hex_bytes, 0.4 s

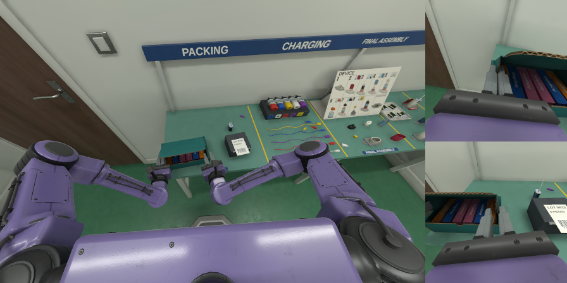R -21 614 317, -26 30 92, 94 -14 31, 17. L -258 645 327, -19 20 96, 98 3 18, 6. Base. Camera 742, 0 84 55, 100 0 0

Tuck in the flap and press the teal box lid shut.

97082075A9745E3562D13800800800800800800FFF800800800
